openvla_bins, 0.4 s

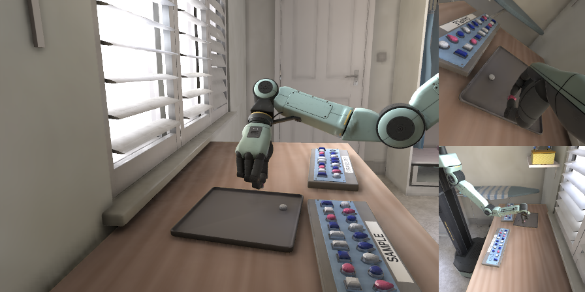R 103 106 841, 3 97 22, -41 21 -89, 3, tips 22 38 129, 24 69 131, 8 53 82, -13 50 73. Base. Camera 333, -3 -97 -22

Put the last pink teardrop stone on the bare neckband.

149 113 151 130 184 141 1 129 129 128 129 127 128 128 128 127 128 129 126 128 128 128
